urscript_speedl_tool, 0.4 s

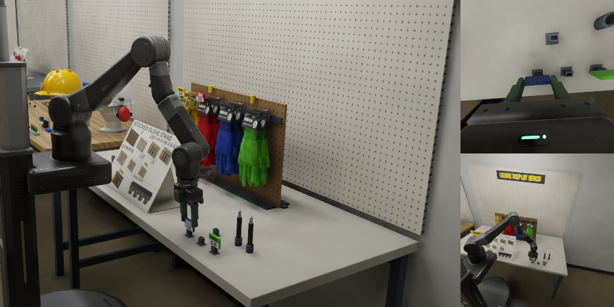R -108 663 1641, 6 100 4, 58 0 -82, 55. Base. Camera 718, 1 25 97, 100 -4 0

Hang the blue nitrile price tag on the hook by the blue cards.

speedl(in_tool([0.041, -0.028, -0.144, 0.00, 0.00, 0.00]), a=5)
rq_move(151)
set_base([0.000, 0.000, 0.000])
